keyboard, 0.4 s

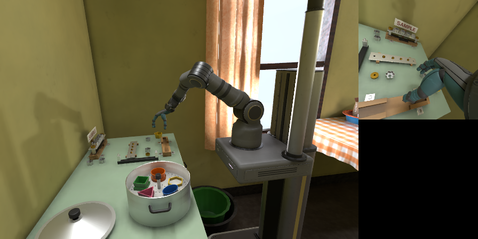R -131 362 1080, -13 96 -23, -86 0 51, 69, tips 13 -1 105, 18 80 105, 3 80 105. Base. Camera 493, -1 29 96, 100 4 0

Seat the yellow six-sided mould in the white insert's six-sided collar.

> a10 f18 w92 e10 x1
